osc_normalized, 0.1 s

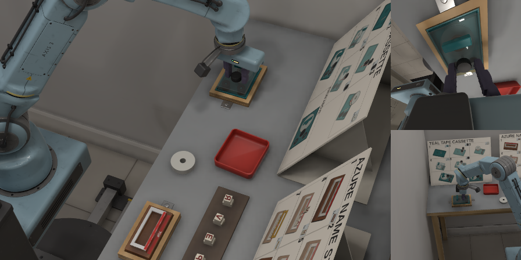R 402 -395 44, 1 -1 -100, -10 -99 0, 32. Camera -553 -801 1146, 55 29 -78, 41 -91 -6

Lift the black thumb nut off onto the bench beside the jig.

[0.018, -0.011, -0.001, 0.003, -0.006, -0.343, 0.12]
